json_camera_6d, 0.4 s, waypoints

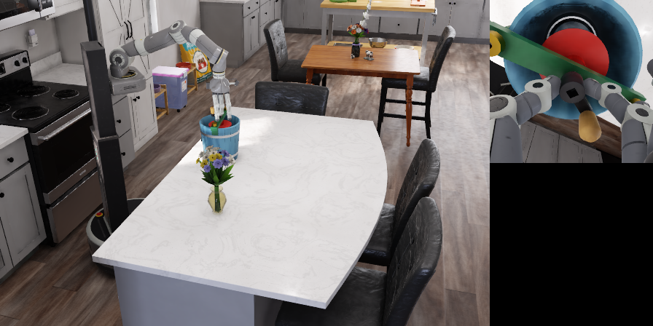R -127 -268 2658, 0 89 45, 23 44 -87, 22, tips 0 -23 175, 30 95 176, 0 23 177, -30 95 177. Base. Camera 1234, -1 -89 -46
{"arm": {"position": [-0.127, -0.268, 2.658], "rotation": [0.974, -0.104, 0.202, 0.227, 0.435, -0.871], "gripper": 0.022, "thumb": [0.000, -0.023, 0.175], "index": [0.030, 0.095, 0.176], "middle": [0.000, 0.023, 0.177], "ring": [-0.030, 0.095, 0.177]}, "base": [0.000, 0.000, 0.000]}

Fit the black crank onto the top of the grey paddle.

{"arm": {"position": [-0.128, -0.260, 2.662], "rotation": [0.974, -0.103, 0.202, 0.227, 0.434, -0.872], "gripper": 0.008, "thumb": [0.000, 0.003, 0.163], "index": [0.030, 0.095, 0.176], "middle": [0.000, -0.019, 0.156], "ring": [-0.030, 0.095, 0.176]}, "base": [0.000, 0.000, 0.000]}
